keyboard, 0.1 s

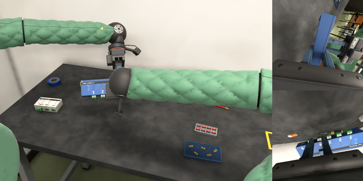R -57 499 718, -9 71 70, -99 -3 -10, 24. L -68 484 786, 9 71 -70, 9 -71 -70, 28. Camera 627, -1 55 83, 100 1 0

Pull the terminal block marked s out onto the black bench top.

L> x28
